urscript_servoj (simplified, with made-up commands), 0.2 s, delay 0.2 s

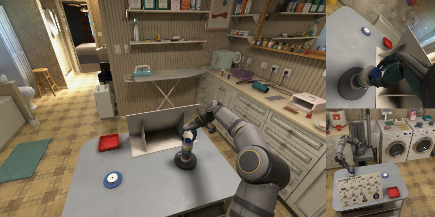R joints 53 45 49 68 4 72 -81, 540 -104 1023, 0 0 -100, 44 90 -1, 35, tips 13 16 105, 18 62 105, 3 63 105. Torso joints 541. Base. Camera 27 138 1537, 84 -19 -51, -22 -98 0
servoj([0.9262, 0.7798, 0.8609, 1.1867, 0.0694, 1.2540, -1.4053])
rq_move(146)
set_thumb([0.013, 0.016, 0.105])
set_index([0.018, 0.062, 0.105])
set_middle([0.003, 0.063, 0.105])
set_torso([0.541])
set_base([0.000, 0.000, 0.0000])

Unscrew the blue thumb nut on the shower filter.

servoj([0.8464, 0.3001, 0.6098, 1.7425, 0.1068, 0.5532, -0.4645])
rq_move(145)
set_thumb([0.012, 0.016, 0.105])
